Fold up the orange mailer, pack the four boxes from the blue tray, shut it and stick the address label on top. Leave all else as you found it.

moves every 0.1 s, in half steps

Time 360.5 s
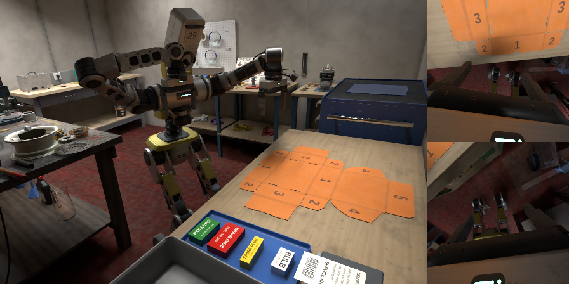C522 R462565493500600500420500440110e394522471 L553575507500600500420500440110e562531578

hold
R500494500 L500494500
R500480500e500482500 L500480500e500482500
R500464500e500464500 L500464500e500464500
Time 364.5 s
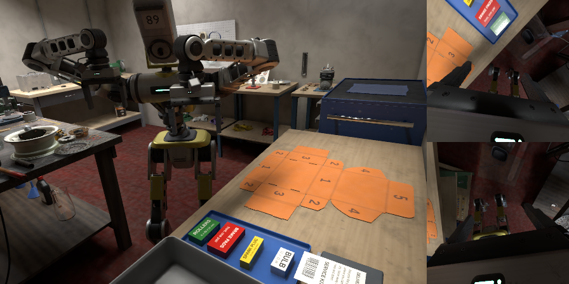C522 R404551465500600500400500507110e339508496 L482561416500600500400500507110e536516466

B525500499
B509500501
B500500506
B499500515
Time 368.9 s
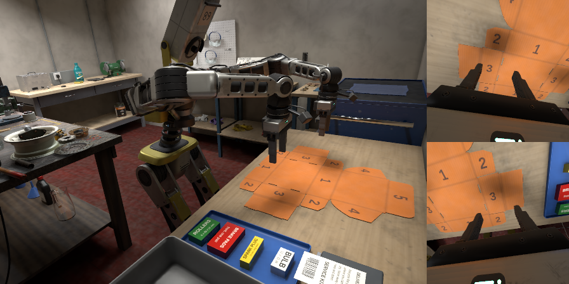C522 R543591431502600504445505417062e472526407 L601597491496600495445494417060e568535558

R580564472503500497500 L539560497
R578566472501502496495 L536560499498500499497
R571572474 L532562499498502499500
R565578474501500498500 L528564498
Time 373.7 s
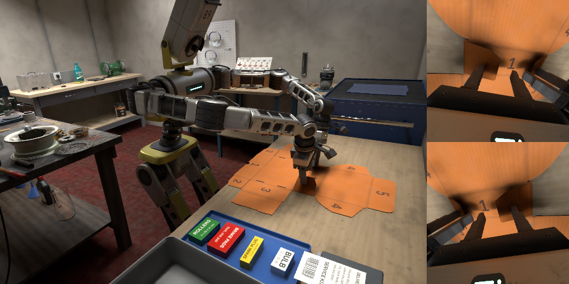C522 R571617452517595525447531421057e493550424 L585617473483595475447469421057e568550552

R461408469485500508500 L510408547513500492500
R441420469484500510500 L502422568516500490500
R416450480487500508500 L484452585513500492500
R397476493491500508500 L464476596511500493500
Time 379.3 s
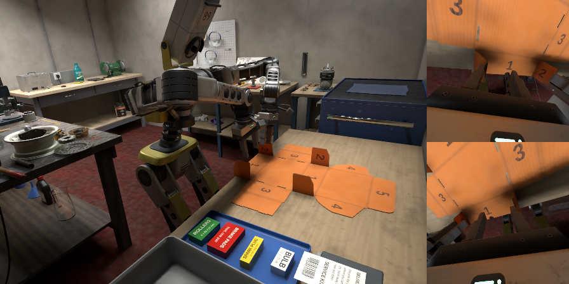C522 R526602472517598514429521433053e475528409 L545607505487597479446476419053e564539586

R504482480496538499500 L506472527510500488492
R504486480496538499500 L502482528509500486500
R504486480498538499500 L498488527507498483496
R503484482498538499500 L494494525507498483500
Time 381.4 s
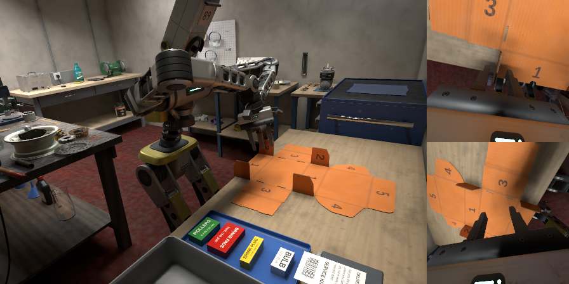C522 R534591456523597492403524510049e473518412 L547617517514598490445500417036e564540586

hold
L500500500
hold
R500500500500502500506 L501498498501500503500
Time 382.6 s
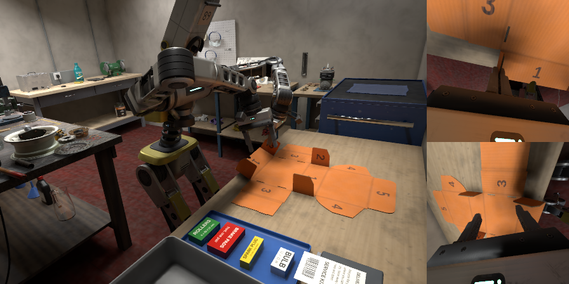C522 R535593456526596487410529532075e474517413 L551613514476596516445500416002e567539574

R501506498501520496500 L515496492521500534500
R501508498501518496506 L515498492523500534500
R500508500502518494500 L515500492522500532500e506516435
R500512500502518494504e506496508 L516502490522500532500e503522436
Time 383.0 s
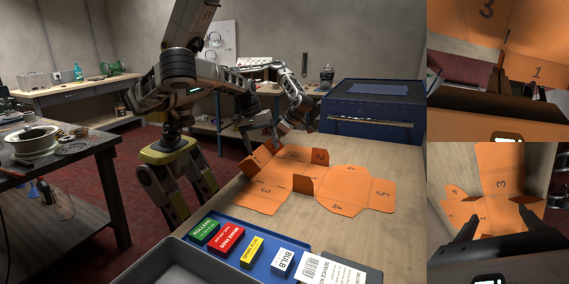C522 R535594455526595484416531544088e475517414 L554612512456585528445499416002e568543562

R500524500501514496500 L516502490522500532500e502534434
R500536500501510498500e508504500 L516504490522500532500e496538432
R501544498500506500500e516520503 L516506490522500532500
R500540500e515524500 L515506492520500529500
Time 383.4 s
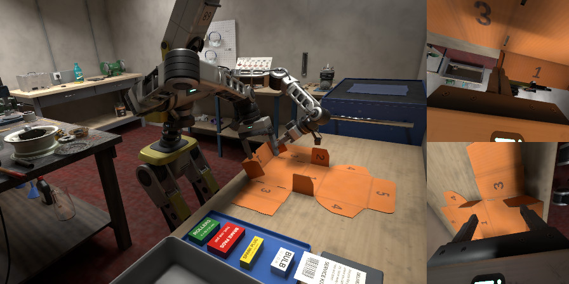C522 R535601455527595482421533552092e478519415 L558612509436564542445500416002e567550548

R500526500 L509506497513500519500
L502504501505500506528
hold
R498512499
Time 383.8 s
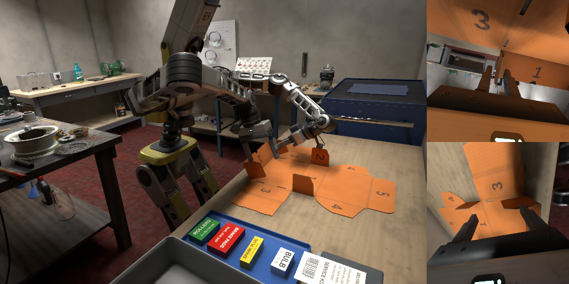C522 R535603456527595482421532552091e478520415 L559613509431556545445500416030e566554543

hold
R503512497 L508494496501500498503
R514514490498502499500 L526470483495500490500
R524516482499504497500 L549444469487502481500
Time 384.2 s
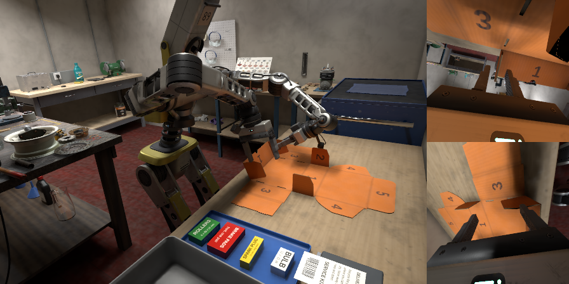C522 R536603455526595482421531553091e479521415 L561610507432559544445500416033e566552542

R529518482499506497500 L565446459483500474500
R528520484 L568462456482500471500
R518518491 L571478455482500471500
R506514495499502497500 L573486454482500469500
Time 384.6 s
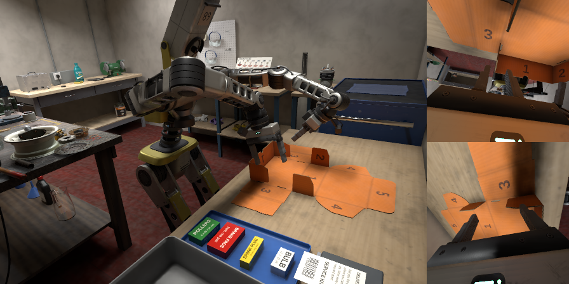C522 R540604452525595482422531554091e480523415 L574602499444575536445500416033e564545537

L573490454480500469500
L573492454480500469503
L573494454482500471500
L571498455482500471500
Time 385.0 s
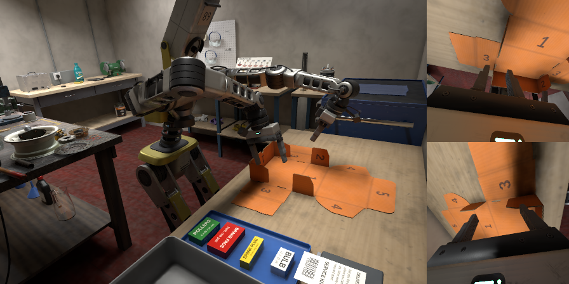C522 R541604452526595481423532555091e480523415 L591599488465591523445500416036e560544526

L552526466485500474500
L534552479488500479500
L518544491
hold
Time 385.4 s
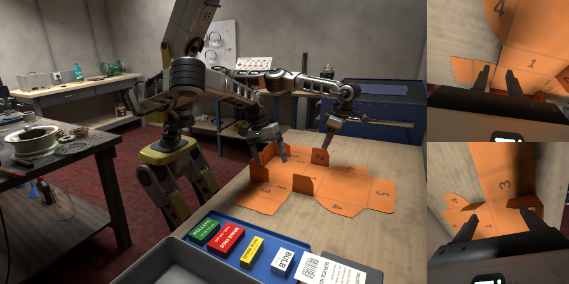C522 R541604452526595481423532555091e480523415 L599606483478596514445500416036e559547524

hold
hold
L495522503
L491544503
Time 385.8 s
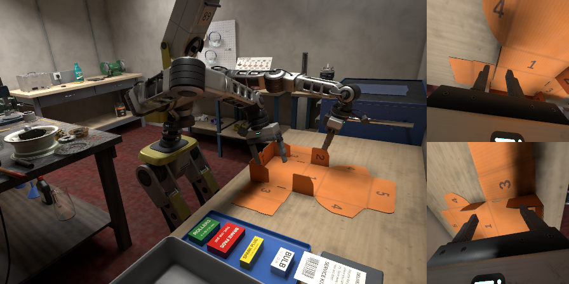C522 R541604452526595481423532555091e480523415 L599608483478597514445500416036e559547525

L491552503
L491548503
L493530502
hold
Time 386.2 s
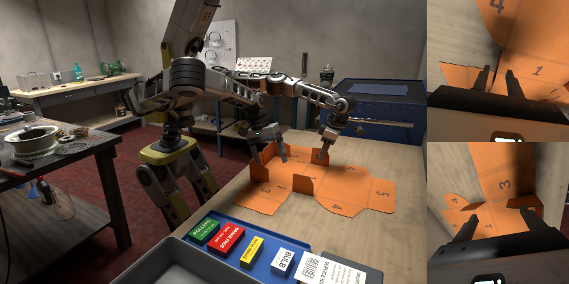C522 R541604452526595481423532555091e480523415 L596617484478596514445500416036e561551528

hold
L500500500500500500464
hold
hold
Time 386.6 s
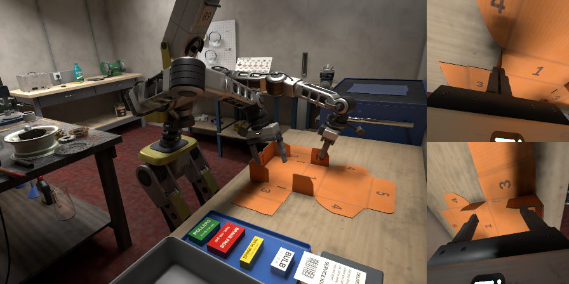C522 R541604452526595481423532555091e480523415 L596617484478597514445500416002e561550528

hold
L501500498499500497500e505492506
L500498500495500490500e517470539
L497494503489500482500
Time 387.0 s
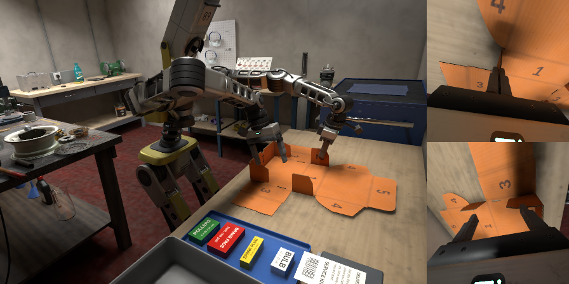C522 R541604452526595481423532555091e480523415 L596616484483598512445501417002e562548532

L494492506484500476500
L491492508483500474500
L489490509482500471500
L489490509480500471500
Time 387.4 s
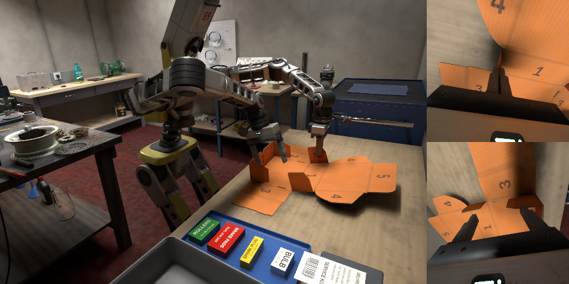C522 R541604452526595482423532555091e480523415 L594615485500600501445501416002e567538548

L489492509478500468500
L487494508480500469500
L487494508480500469500e496472547
L485496508480502471500e495480542
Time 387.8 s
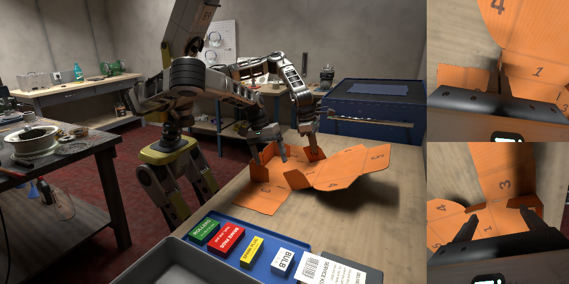C522 R541604452526595481423532555091e480523415 L591613488526595484446501416002e567532561

L485498508480502471500e498502547
L485498508482502471500e500516542
R501512496501500503518 L484500510482500471500e499520535
R510516488507498511500 L484502510480500471500
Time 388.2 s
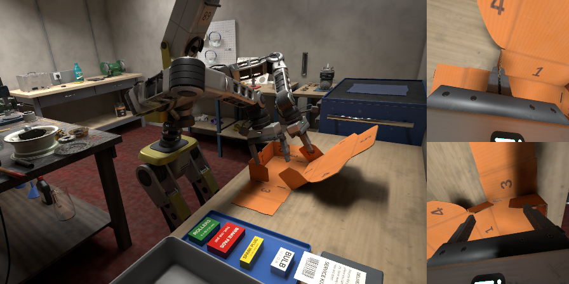C522 R542604451524595483422530555107e480523415 L588612490546584471446501416002e567534570

R510528488514498521500 L485502508480502469500
R507534490515500526500 L485504508480502471500
R502530494514500523500 L488504505482502476500
L493502502492502487500
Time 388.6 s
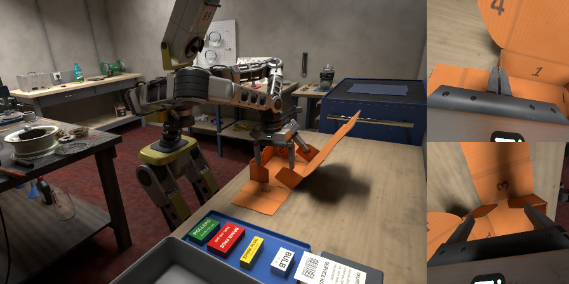C522 R543607450508600494419509558108e482529415 L585612492561569460446500416002e567540575

R496518499 L499502497499502496528
R499518497
hold
R496518501499498502497
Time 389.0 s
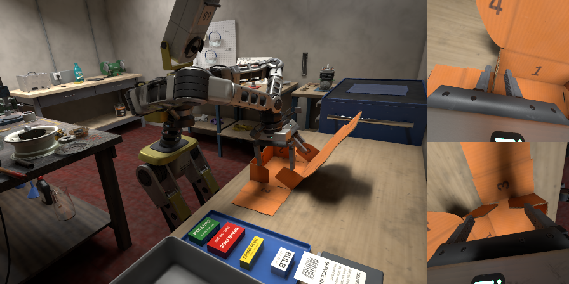C522 R544607450509599494419511558109e482529415 L584613492561568460445500417030e567541575

R493518502501498503500 L494490506499500502500
R491518503 L473462521501500504500
R488518505503498505496 L462442541504500508493
R487518507 L477446562509502518500e469474587
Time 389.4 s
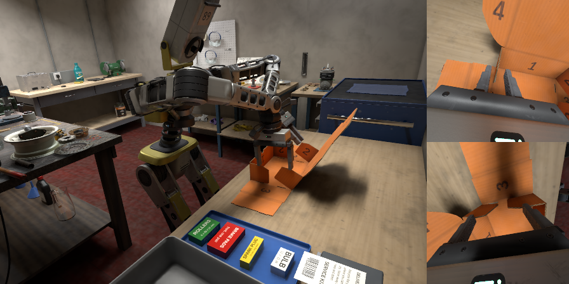C522 R543607450509599494419511557103e482529414 L579605496559570461445499417028e565537581

R488520505503498505494 L499462577511504526487e455488605
R487520507502498507500 L516476583511504531500e448498605
R487520507502498507493 L524486583511504533493
R487522507504496508500 L529490582511504533500
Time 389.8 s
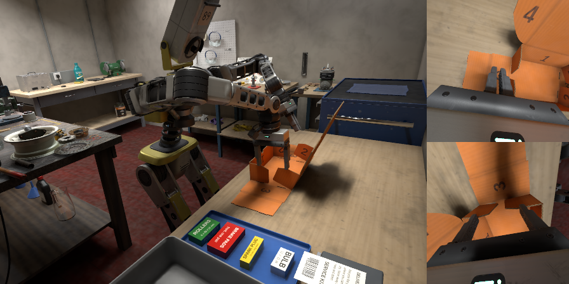C522 R542608451508600495418509557090e482529414 L582599514541584465443494418007e555537603

R490520505506496508494 L530494578513506533493
R488522505505498510500 L532502573515506532500
R491522503505498510494 L532516564518502531500
R491524503505498510500 L534534552521500527500
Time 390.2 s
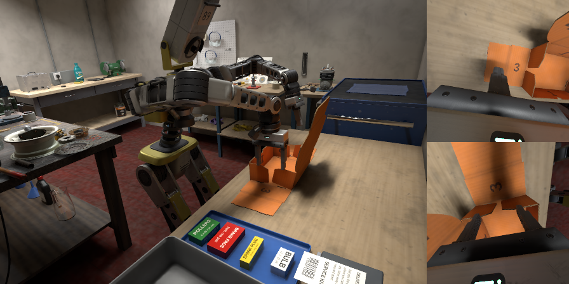C522 R540608452504600498417504556077e482530414 L589600531517596476443489418000e550539610

R493522502505498510492 L534552540526500525500
L533568529529500522500
L528578519528504519500
L517590507524512516500
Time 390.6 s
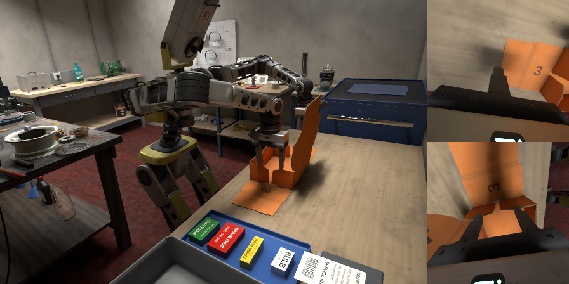C522 R540609453501600499417501555069e483531414 L595613537503600493443496418000e557538599

L506582500519514512500
L503546499511508505500e518518468
Le504510495
hold
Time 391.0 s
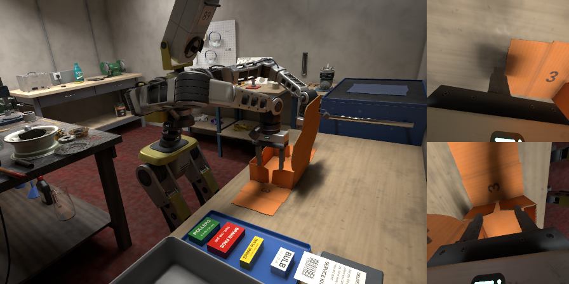C522 R540609453501600499417501555069e483531414 L596623537497600502438500422000e562541592

hold
L501502498
hold
L497512501
L492526504500498500500
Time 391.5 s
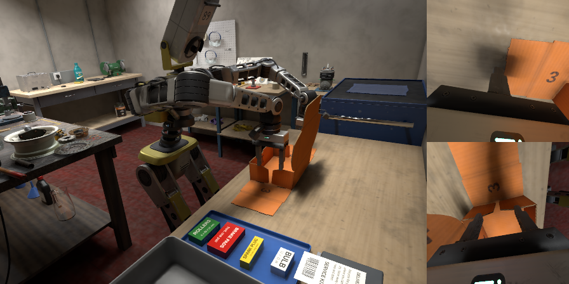C522 R540609453501600499417501555069e483531414 L595625537498600502438500421000e562541592

L491524501
L494512494
L495502488
L495500488
